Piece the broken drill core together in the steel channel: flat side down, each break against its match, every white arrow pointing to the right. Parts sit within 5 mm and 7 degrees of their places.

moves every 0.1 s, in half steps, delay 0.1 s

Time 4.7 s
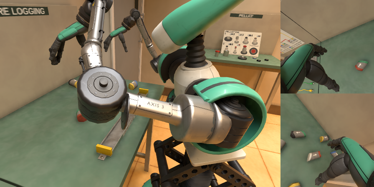C527 R467556500499600501400499494096t515488623i521606624m504606625r487607622l472604602e534579513 L443544397499600501600500507096t515512623i521394624m504394625r487393622l472396602e483542328

hold
B499498501
B497492504
R501500502 B494483509
L502498506 B490475513
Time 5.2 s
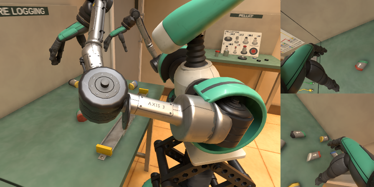C527 R467556501499600501400499493096t515488623i521606624m504606625r487607622l472604602e533579516 L444544398500600501600500508096t515512623i521394624m504394625r487393622l472396602e485542330

B487468516
B486462519
B485458521
B483456523
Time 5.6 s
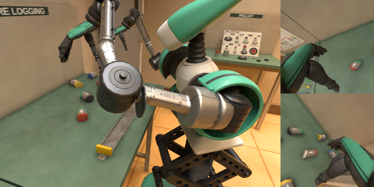C527 R466556512499600501401499488096t515488623i521606624m504606625r487607622l472604602e531579530 L449544407499600501599501513096t515512623i521394624m504394625r487393622l472396602e492542341

B483455523
B483455523
B484458521
B486462519
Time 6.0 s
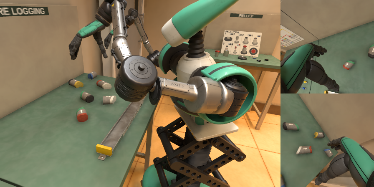C527 R464556524499600500402499481096t515488623i521606624m504606625r487607622l472604602e528579546 L454544419499600500598501520096t515512623i521394624m504394625r487393622l472396602e502542355

B488468516
B490475513
B493483509
hold
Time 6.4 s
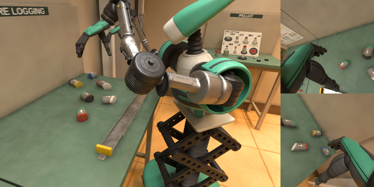C527 R462557532499600500403499477096t515488623i521606624m504606625r487607622l472604602e525579555 L456544426499600500597501523096t515512623i521394624m504394625r487393622l472396602e506542364

hold
hold
hold
hold
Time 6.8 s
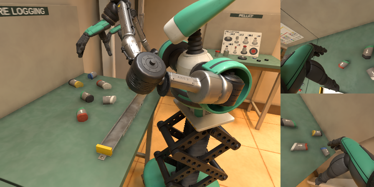C527 R462556531499600501403499477096t515488623i521606624m504606625r487607622l472604602e525579556 L456544425499600501597500524096t515512623i521394624m504394625r487393622l472396602e506542364

hold
hold
hold
hold
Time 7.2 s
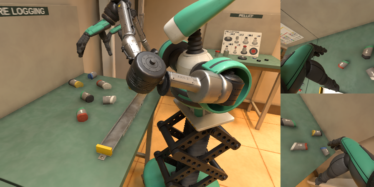C527 R462556531499600500403499477096t515488623i521606624m504606625r487607622l472604602e525579556 L456544425499600501597500523096t515512623i521394624m504394625r487393622l472396602e506542364

hold
Li501500500m501500500r500516501l500505502
Li502500500r500543492l502529507
Lm502500500r502563465l506558492
Li502500500r503549448l507559464
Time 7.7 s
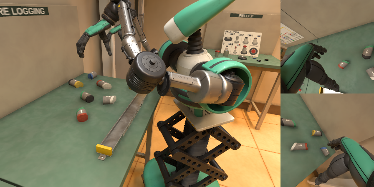C527 R462556531499600500403499477096t515488623i521606624m504606625r487607622l472604602e525579556 L456544425499600500597500523096t515512623i522395624m505394625r487424619l473413608e506542364

Lr502523457l505534455
Lr501504479l501508465
Ll500500488
Lt500499500i500504501m500502500r500500496l500500495
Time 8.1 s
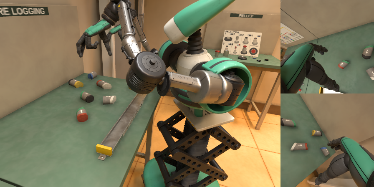C527 R462556531499600500403499477096t515488623i521606624m504606625r487607622l472604602e525579556 L456544425499600500597500523096t515512623i524395624m506394625r490460570l478461563e506542364

L502504503500504500500t500493501i500510501m500507500
L502512509499510498500t500489501i500514501m500512500r500499497e502500493
L505536519499530498500t500486501i500512500m500512500e507500474
L507562531500550500500t500489500i500504500m500511500e512506454
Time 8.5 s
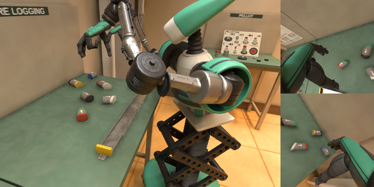C527 R462556531499600500403499477096t515488623i521606624m504606625r487607622l472604602e525579556 L456546427500600500598500518083t515504624i524407626m506403625r490460567l478461560e507542362

L510590541502570499500t500495500i500503500m500505500e512528447
L510604548502582499500t500497500m500501500e505556458
L511612552502588499500m500502500e501576469
L512614554503590500500
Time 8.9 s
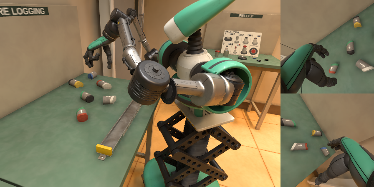C527 R462556531499600500403499477096t515488623i521606624m504606625r487607622l472604602e525579556 L458565436500600499595499468070t515496624i524411626m506410625r490460566l478461560e508551354

L512612554503592500500
L512612554503590500500
L511608552503586500500
L511602550503580500500
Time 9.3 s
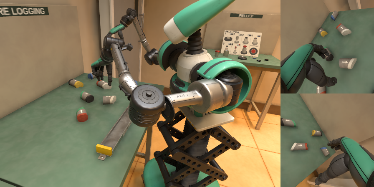C527 R462556531499600500403499477096t515488623i521606624m504606625r487607622l472604602e525579556 L460588447500600499556499417068t515495624i524411626m506412625r490460566l478461560e507568356

L507578538503564500500
L506552526502542499500
L503526513502522499500
hold
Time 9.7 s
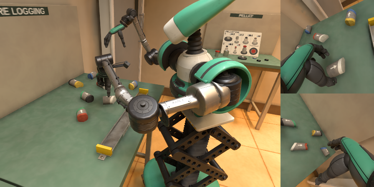C527 R462556531499600500403499477096t515488623i521606624m504606625r487607622l472604602e525579556 L462603454500600500520500402068t515495624i524411626m506412625r490460566l478461560e507575362

hold
hold
L500510497498498501500t500498500i500501500m500502500
L501522494500496503500t500495500i500504500m500505500
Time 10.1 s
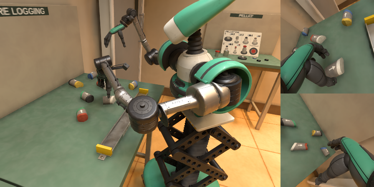C527 R462556531499600500403499477096t515488623i521606624m504606625r487607622l472604602e525579556 L462604454500600500518500402067t515495624i524412626m506412625r490460566l478461560e507576362

L501534494e506510488
L502536496t500495500i500504500m500505500
L500532497t500496500i500505500m500505500
L500526500t500496500m500505500
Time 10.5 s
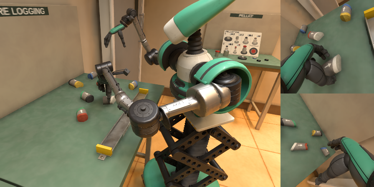C527 R462556531499600500403499477096t515488623i521606624m504606625r487607622l472604602e525579556 L462611453499600500519500402056t515489624i524417626m506418625r490460566l478461560e508578360

L500516500t500496500i500505500m500505500
L500508500t500496500i500505500m500505500
Lt500496500i500505500m500505500
Lt500496500i500505500m501500500
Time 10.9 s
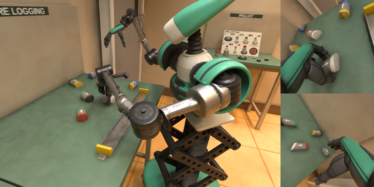C527 R462556531499600500403499477096t515488623i521606624m504606625r487607622l472604602e525579556 L461613453499600500520500402046t515484624i524423626m506423625r490460566l478461560e508580360

Lt500496500i500506500m500499500
Li500503499m500503499l501500499
Lt501486498i499508499m500509498r500500498l501500498
Lt502475494i499513497m500514496r500500497l501500497
Lt502471492i498514497m500514496r500500497
Lt502471492i498516497m499515496r500500497l501500497
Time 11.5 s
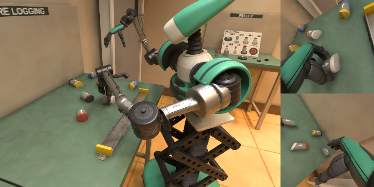C527 R462556531499600500403499477096t515488623i521606624m504606625r487607622l472604602e525579556 L461613453499600500520500402041t515482624i524425625m507425625r490460564l479461558e508580360

L502496499r500500497
L500480500499500498500r500500497l501499498
L500460500r500500497l500500498
L500434500
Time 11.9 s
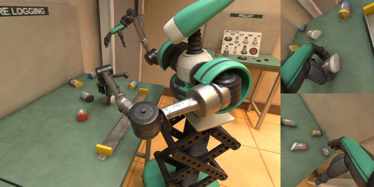C527 R462556531499600500403499477096t515488623i521606624m504606625r487607622l472604602e525579556 L461611453500600500520500402041t515481624i523425626m506425625r490460561l479460555e508578360

L502420499502498499500r500499497l500500498
L503428488500494500500
L506450469500488500500
L511474437500476500500r499499498l500499499e523488439
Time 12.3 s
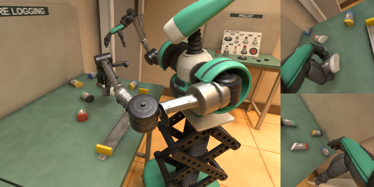C527 R462556531499600500403499477096t515488623i521606624m504606625r487607622l472604602e525579556 L462597451500600500522500403041t515481624i523425626m506425625r490459558l479460553e507572358

L516488408500466500500e540496412
L520496387500458500500e554500398
L524498379499454498500r500499499l500499499e565502399
L524498376499452498500e575496402
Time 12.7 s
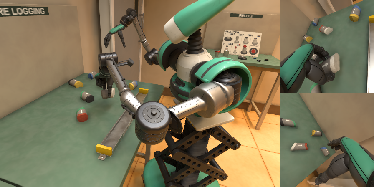C527 R462556531499600500403499477096t515488623i521606624m504606625r487607622l472604602e525579556 L465595432500600500546500411041t515481624i523425626m506425625r490458557l478459552e518572339

L522498377499454498500
L524500376499454498500
L523500374499452498500
L523506374499452498500
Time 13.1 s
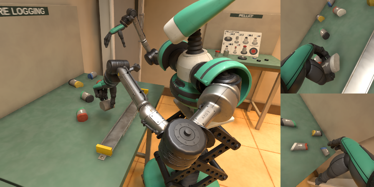C527 R462556531499600500403499477096t515488623i521606624m504606625r487607622l472604602e525579556 L470595406500600500573500432041t515481624i523425626m506425625r490458556l478459551e536571321

L521508376500454500500
L521512381500454500500
L519512393499458498500
L516510421499470498500
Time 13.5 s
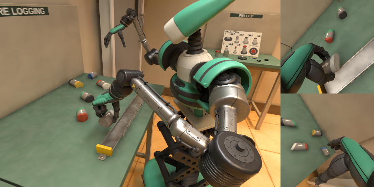C527 R462556531499600500403499477096t515488623i521606624m504606625r487607622l472604602e525579556 L475597381500600501592501460041t515481624i523425626m506425625r490458556l478459551e557569312

L509506450499482498500
L504502476499490498500
hold
hold
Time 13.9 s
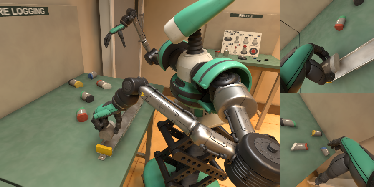C527 R462556531499600500403499477096t515488623i521606624m504606625r487607622l472604602e525579556 L476599372500600500596500472041t515482624i523425626m506425625r490458556l478459551e563567310

hold
hold
L502508499498502501500
L500520497
L500528497
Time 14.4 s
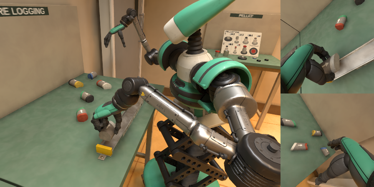C527 R462556531499600500403499477096t515488623i521606624m504606625r487607622l472604602e525579556 L476600371500600499596500471041t515482624i523425626m506425625r490458556l478459551e563568310

L500528500e504500499
L500528500e504500499
L500526500498500501500e503502500
L503522500
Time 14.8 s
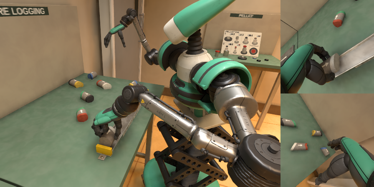C527 R462556531499600500403499477096t515488623i521606624m504606625r487607622l472604602e525579556 L476606371500600499596500471041t515481624i523425626m506425625r490458556l478459551e564568310

L503516500
L500510500
L499506498
L499502498
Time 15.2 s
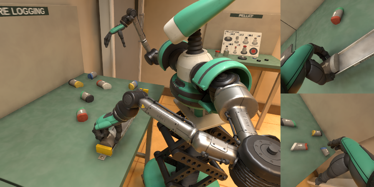C527 R462556531499600500403499477096t515488623i521606624m504606625r487607622l472604602e525579556 L476610371500600499596500471041t515481624i523425626m506425625r490458556l478459551e565569310

L500500497
hold
hold
hold
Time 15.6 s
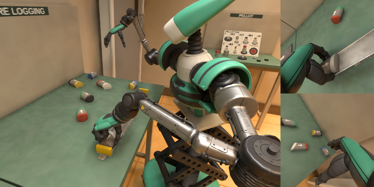C527 R462556531499600500403499477096t515488623i521606624m504606625r487607622l472604602e525579556 L476610371500600499596500471041t515482624i523425626m506425625r490458556l478459551e565569310

L500502500t501485497i500508498m500508498
Lt500499500i500501500m500501500
Lt500501500i500499500m500499500
Lt500501500i500498500m500498500
Lt500501500i500497500m500497500
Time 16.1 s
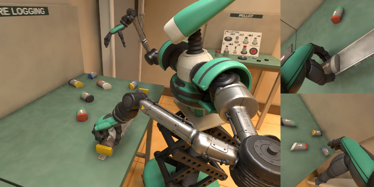C527 R462556531499600500403499477096t515488623i521606624m504606625r487607622l472604602e525579556 L476611371500600499596500471044t515484624i524424626m506425625r490458556l478459551e565569310

Lt500502500i500496500m500496501
Lt500507500i500493500m500490501r500500503l500500502
Lt500505500i500495500m500489501r500501504l500501503
Lt500503500m500490500r500502508l501502506
L500500500m500500499
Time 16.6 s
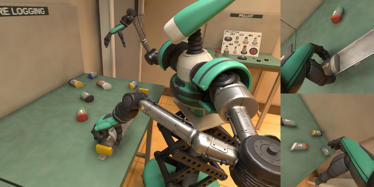C527 R462556531499600500403499477096t515488623i521606624m504606625r487607622l472604602e525579556 L476611371500600499596500471057t515489625i524418626m506415626r490459559l478459553e565569310

Ll500500503
Ri501500500m501500500r500484501l500495502 Lt500499500r500500502l500500502
Ri502500500r500456492l502471507 Lm500502500r500500502l500500502
Rm502500500r502437465l506442491
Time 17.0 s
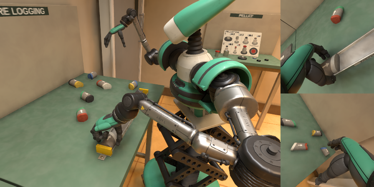C527 R462556531499600500403499477096t515488623i522605624m504606625r487598623l472601604e525579556 L476611371500600499596500471057t515489624i524418626m506417625r490460565l478460558e565569310

Ri502500500r503451448l507441464
Rr502477457l505466455
Rl501492466
Rl500500488
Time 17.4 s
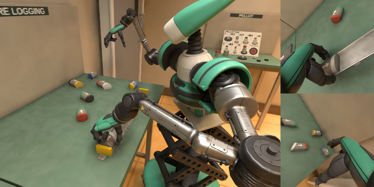C527 R462556531499600500403499477096t515488623i524605624m506606625r490539572l479538569e525579556 L476611371500600499596500471056t515489625i524418626m506418625r490460566l478461559e565569310

Rt500501500i500496501m500498500r500501495l501500494 Lt500502500i500498500m500498501
R498504497500498500500t500507501i500490501m500493500 L500486500502500499500t500506500i500494500m500494501
R497514492499494498500t500511501i500486501m500488500e506502501 L500470500m500494500
R488538479499486498500t500514501i500488500m500488500e521510504 L503452495503500500500
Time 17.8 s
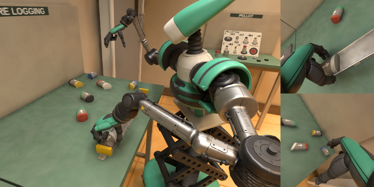C527 R462557531499600500403499476093t515492624i524598626m506602625r490540566l479539560e526580556 L476609371500600499596500471062t515492625i524414626m506414626r490460566l478461559e564568310

R479564463500476500500t500511500i500496500m500489500e527520502 L511442488
R470588450500468500500t500505500i500497500m500495500e521536494 L532446469500502500500
R464602439500464500500t500503500m500499500e513544487 L553460450500506500500
R460610434498460501500m500498500e509542485 L574478429500508500500
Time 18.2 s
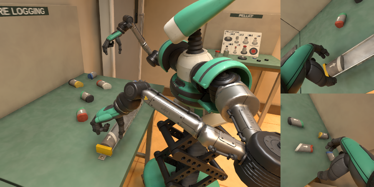C527 R457571523500600500409501459071t515504624i524590626m506590625r490540566l479539559e530586555 L481599366500600500595500470067t515495625i524412626m506412625r490460566l478461559e574563309

R462610433498458501500 L586490416502508499500
R464608436498460501500 L593494411502508499500
R467600442498464501500 L594488410500510500500e638448548
R472578456498472501500 L594472410500510500500e623464558
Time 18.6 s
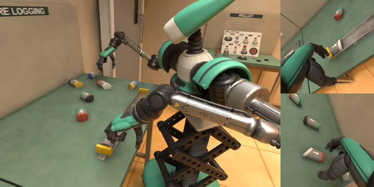C527 R449594509501600500424501435068t515505624i524589626m506588625r490540566l479539559e530590553 L498596350500600500593500464068t515495625i524412626m506411625r490460566l478461559e603551315

R481552469498482501500 L593452408502508499500e603482559
R490524485500490503500 L591438412500508497500e581496553
R496508495 L584432420500508497500
L565442438502508499500
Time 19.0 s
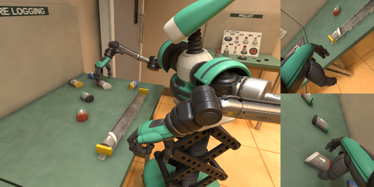C527 R445603504500600500433500426068t515505624i524589626m506588625r490540566l479539559e529591552 L517586332500600500591500459068t515495625i524412626m506411625r490460566l478461559e622549326

L543460458
L523480477
hold
hold
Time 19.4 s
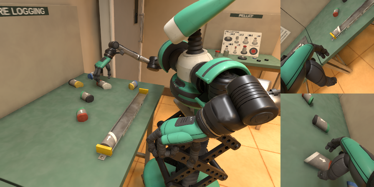C527 R445603504500600500433500426068t515505624i524589626m506588625r490540566l479539559e529591552 L525579324499600501590501457068t515495625i524412626m506411625r490460566l478461559e624549328

L500500500499500498500
Rt500502500i500499500m500498500
R500506500t500505500i500496500m500495500 L500500500
R499518498499498498500
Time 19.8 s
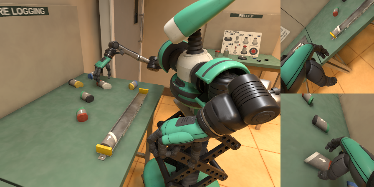C527 R445603504500600500433500426067t515506624i524588626m506587625r490540566l479539559e529592552 L525579324500600500590500457068t515495625i524412626m506411625r490460566l478461559e624549328

R499528498t500505500i500496500m500495500
R500534500t500504500i500496500m500495500
R501532502t500504500i500496500m500495500
R501526502t500504500i500495500m500495500
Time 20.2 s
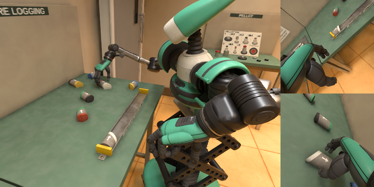C527 R445610504501600500433500425055t515512624i524583626m506581625r490540566l479539559e531594551 L525579324500600500590500457068t515495625i524412626m506411625r490460566l478461559e624549328

R500516500t500504500i500495500m500495500
Rt500504500i500495500m500495500
R500502500t500504500i500495500m501500500
Rt500504500i500494500
